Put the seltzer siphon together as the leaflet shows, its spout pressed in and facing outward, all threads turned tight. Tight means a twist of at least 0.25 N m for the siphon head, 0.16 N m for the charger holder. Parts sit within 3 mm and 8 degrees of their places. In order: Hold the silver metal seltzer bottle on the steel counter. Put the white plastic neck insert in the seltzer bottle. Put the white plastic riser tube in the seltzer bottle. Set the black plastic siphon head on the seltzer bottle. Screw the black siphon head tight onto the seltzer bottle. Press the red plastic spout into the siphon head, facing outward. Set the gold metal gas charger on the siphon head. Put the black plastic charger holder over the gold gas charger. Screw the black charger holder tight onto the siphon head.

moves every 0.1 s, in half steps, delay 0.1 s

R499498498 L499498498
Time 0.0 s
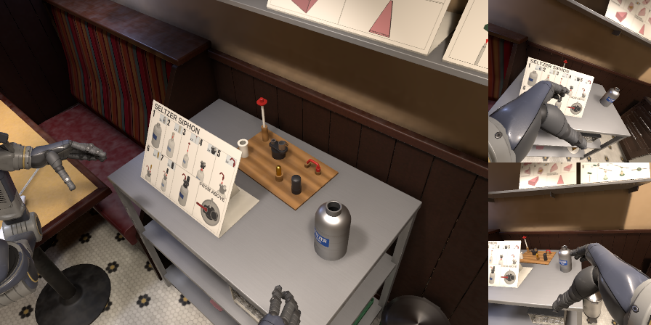C544 R489674332481568571580468551096t515488623i521606624m504606625r487607622l472604602e453718254 L382669432575554461452502412096t515512623i521394624m504394625r487393622l472396602e314718425

R498496497 L499496498
R498488497e500490500 L498488497e500490500
R499478498e500478500 L498476497e502478499
R499466498e498468501 L498466497e502468499
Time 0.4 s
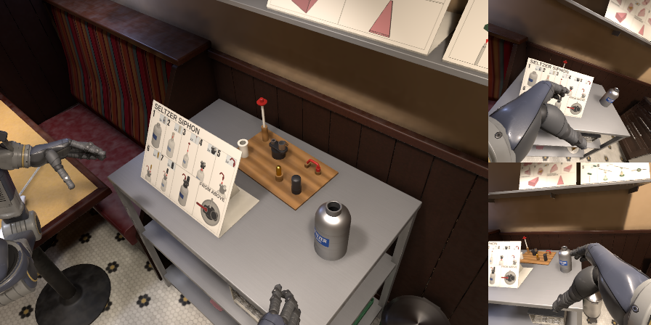C544 R489672332481568571580468551096t515488623i521606624m504606625r487607622l472604602e454716254 L382667432575554461452502412096t515512623i521394624m504394625r487393622l472396602e314717425

R498458497e500460500 L499458498e500460500
R498450497e503454500 L499450498e501452504
R498450497e504452502 L498448497e502450506
R499454498e501456502 L498454497e501456502
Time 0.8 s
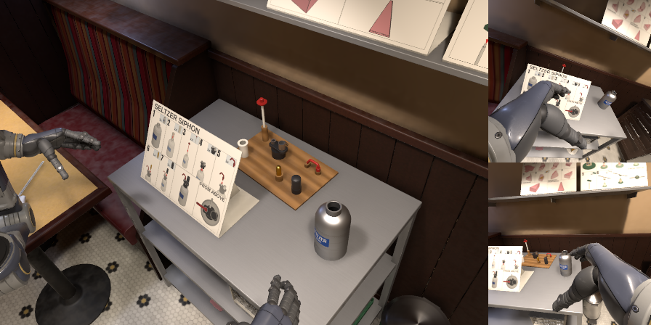C544 R489663332481568571580468551096t515488623i521606624m504606625r487607622l472604602e454708254 L382657432575554461453502412096t515512623i521394624m504394625r487393622l472396602e314708426

R499456498e500456500 L499456498e500458500
R499456498e500458500 L499456498e500458500
R498456497e500458500 L498456497e501458502
R498456497e500458500 L498456497e501458502
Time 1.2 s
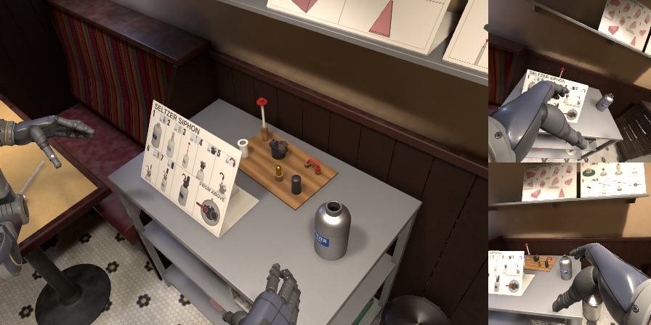C544 R489653333481568571580468551096t515488623i521606624m504606625r487607622l472604602e454697255 L382647432575554461452502412096t515512623i521394624m504394625r487393622l472396602e314698426

R498456497e500458500 L499456498e501458502
R499460498e498462501 L499460498e502462499
R499458498e500460500 L499458496e500460500
R498460497e500460500 L498460497e500460500
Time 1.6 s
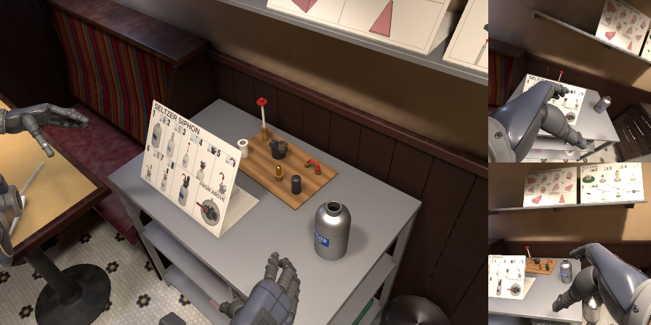C544 R489644333481568571580468551096t515488623i521606624m504606625r487607622l472604602e454688255 L382638432575554461452502412096t515512623i521394624m504394625r487393622l472396602e314689426

R498460497e500462500 L498460497e500462500
R498462497e498462501 L499460498e502462499
R499458498e501458502 L499458498e503458500
R499458498e500460500 L498458497e503460500
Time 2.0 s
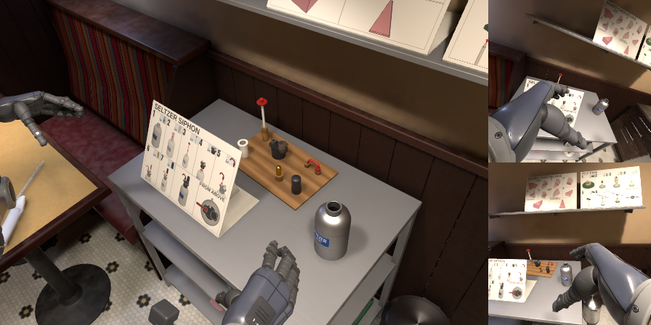C544 R489635332481568571580468551096t515488623i521606624m504606625r487607622l472604602e454679254 L382629432575554461453502412096t515512623i521394624m504394625r487393622l472396602e314680426

R498458497e500460500 L498458497e500460500
R498460497e498462501 L498460497e500462500
R498466497e497466500 L498466497e502468496
R498476497e494474499 L498476497e504476495
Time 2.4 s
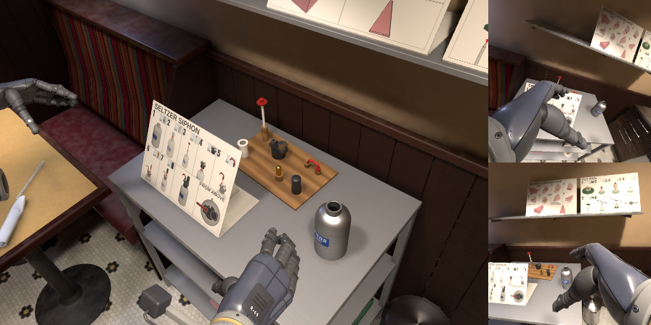C544 R489626332481568571580468551096t515488623i521606624m504606625r487607622l472604602e454670255 L382620432575554461452502412096t515512623i521394624m504394625r487393622l472396602e314671426

R498486497 L499486498e503488498
Le500496500
hold
hold
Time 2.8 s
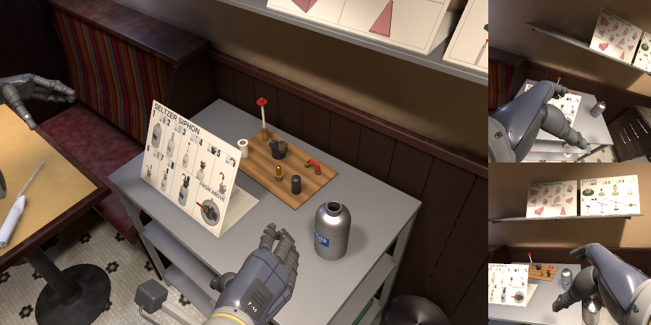C544 R489624332481568571580468551096t515488623i521606624m504606625r487607622l472604602e453667254 L382618432575554461452502412096t515512623i521394624m504394625r487393622l472396602e314668425

hold
hold
B502501498
B509505492
B519510482
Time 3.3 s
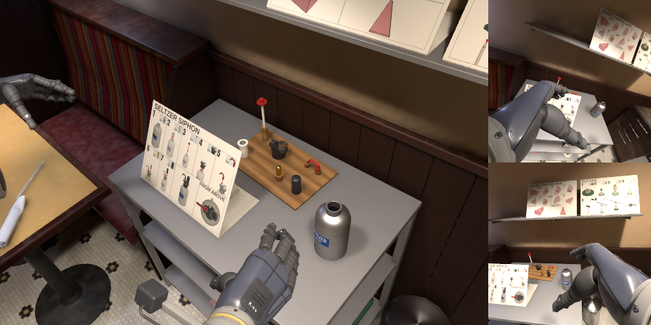C544 R489624332481568571580468551096t515488623i521606624m504606625r487607622l472604602e453667254 L383618432575554461452502412096t515512623i521394624m504394625r487393622l472396602e315668425

R506502505 B530516473
B538520466
L509504508 B545523460
B550525455
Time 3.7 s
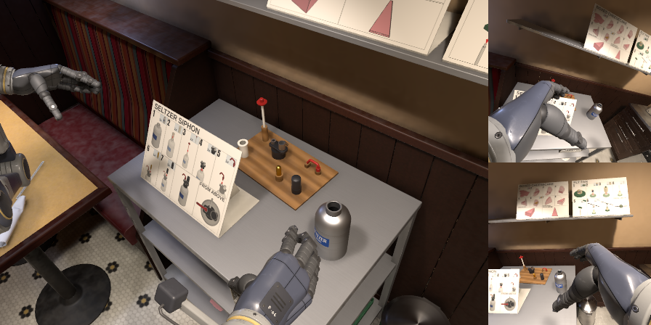C544 R497623331486567573583468546096t515488623i521606624m504606625r487607622l472604602e458667257 L396617437572554457447503415096t515512623i521394624m504394625r487393622l472396602e332668438

B554527452
B555527450
B554526451
B552525454
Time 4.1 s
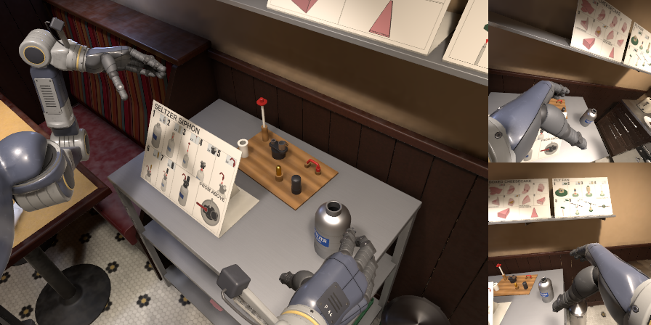C544 R519624329497568574589468532096t515488623i521606624m504606625r487607622l472604602e467667261 L437618450564554445434502425096t515512623i521394624m504394625r487393622l472396602e369668458

B547524458
B540521463
B532517470
B523512479
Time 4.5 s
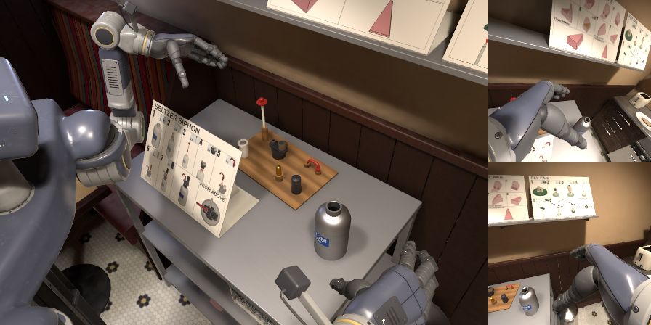C544 R537624324507568573593469520096t515488623i521606624m504606625r487607622l472604602e475667263 L471618455556554437425502434096t515512623i521394624m504394625r487393622l472396602e404668472

B513507488
hold
hold
hold
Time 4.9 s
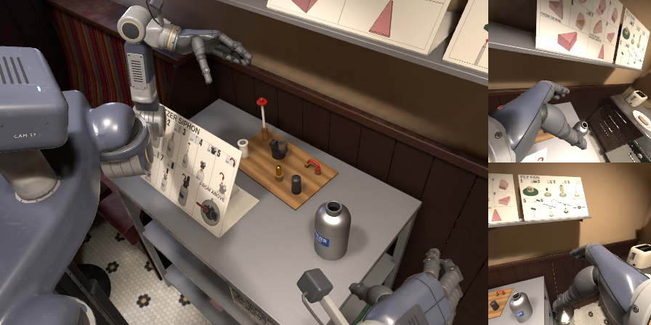C544 R541624322510568573594469516096t515488623i521606624m504606625r487607622l472604602e477667263 L482618455554554435422502438096t515512623i521394624m504394625r487393622l472396602e415668475

hold
hold
hold
hold
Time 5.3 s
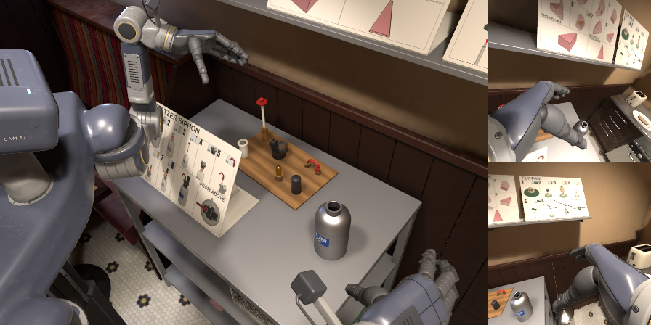C544 R540624321510568573593468516096t515488623i521606624m504606625r487607622l472604602e477667263 L480618455554554435422502437096t515512623i521394624m504394625r487393622l472396602e415668475

hold
hold
hold
E501506
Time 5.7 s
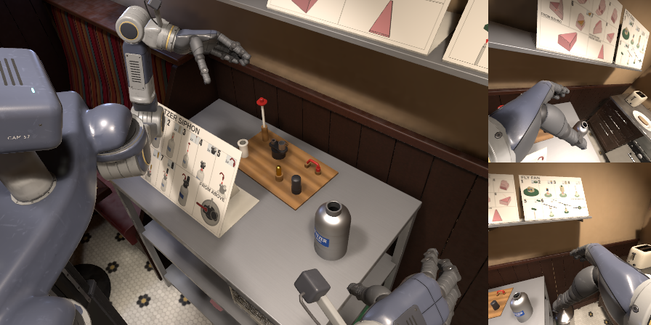C544 R541624322510568573593468516096t515488623i521606624m504606625r487607622l472604602e477667263 L481618455554554435422502437096t515512623i521394624m504394625r487393622l472396602e415668475

E504527
E508556
E512581
E513589
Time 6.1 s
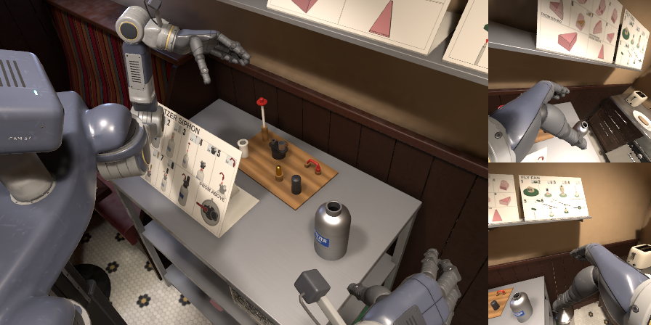C544 R541624322510568573593468516096t515488623i521606624m504606625r487607622l472604602e477667263 L481618455554554435422502437096t515512623i521394624m504394625r487393622l472396602e415668475

E511573
hold
hold
hold
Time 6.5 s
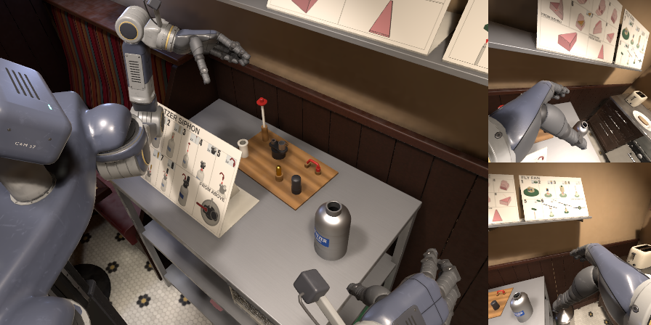C544 R541624322510568573593468516096t515488623i521606624m504606625r487607622l472604602e477667263 L481618455554554435422502437096t515512623i521394624m504394625r487393622l472396602e415668475

hold
hold
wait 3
Li498500500m500513500r500505501
Li496500500m500539491r500528499l501515506
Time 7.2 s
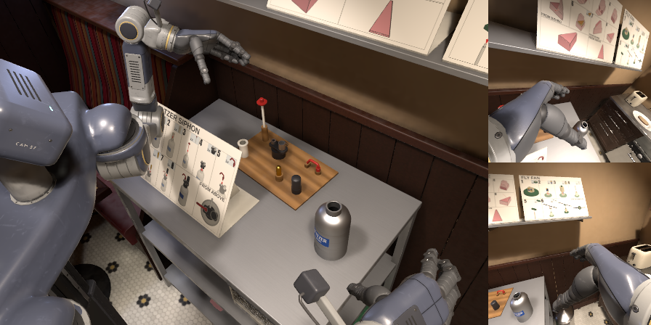C544 R541624322510568573593468516096t515488623i521606624m504606625r487607622l472604602e477667263 L481618455554554435422502437096t515512623i521394624m504394625r487393622l472396602e415668475

Li495500500m501556468r501559478l505546502
Lm502544454r502557452l507562477
Li498500500m502520462r503531449l505544453
Ll502515461
